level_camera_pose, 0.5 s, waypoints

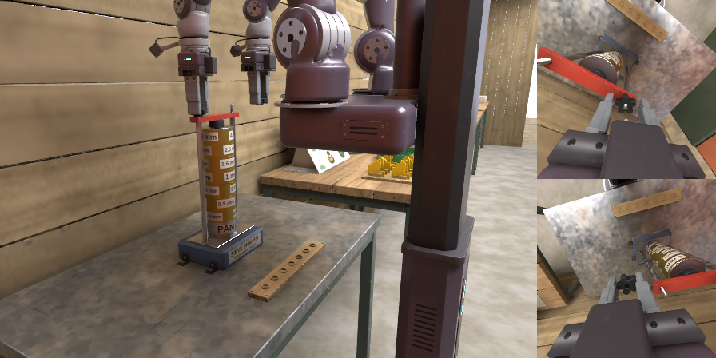R -25 50 1076, 1 100 0, -54 0 -84, 33. L -164 61 923, 0 100 0, -16 0 -99, 46. Base. Camera 1210, 0 24 97, 100 2 0
R494512519501600500446500416033 L459515481500600500484500401046 B500500500

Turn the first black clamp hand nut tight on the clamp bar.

R494513519501600500446500416022 L459515481500600500581499442046
